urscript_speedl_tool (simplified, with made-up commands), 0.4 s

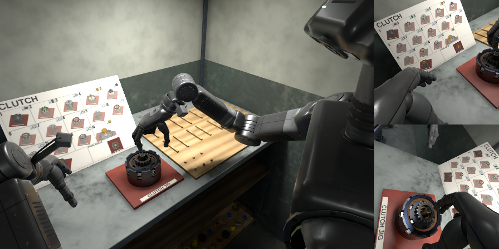R -105 469 631, 0 100 0, -99 0 -13, 69, tips 15 5 124, 24 89 125, 7 90 125, -10 40 66, -22 39 60. L -290 448 422, 30 94 17, 52 0 -86, 96, tips 15 12 123, 21 -106 124, 4 -106 125, -13 -107 122, -28 -104 102. Base. Camera 1349, 1 52 85, 100 -2 0

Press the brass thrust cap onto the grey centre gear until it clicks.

right: speedl(in_tool([-0.115, -0.207, 0.009, -0.05, -0.02, 0.39]), a=5)
right: rq_move(102)
right: set_thumb([0.000, 0.012, 0.000])
right: set_index([0.000, -0.015, 0.000])
right: set_middle([0.000, -0.014, 0.000])
right: set_ring([0.000, 0.000, 0.003])
right: set_little([0.000, 0.000, 0.000])
left: speedl(in_tool([0.002, 0.000, 0.000, 0.00, 0.00, 0.00]), a=5)
left: rq_move(0)
left: set_thumb([0.000, 0.000, 0.000])
left: set_index([0.000, 0.000, 0.000])
left: set_middle([0.000, 0.000, 0.000])
left: set_ring([0.000, 0.000, 0.000])
left: set_little([0.000, 0.000, 0.000])
set_base([0.000, 0.000, 0.000])
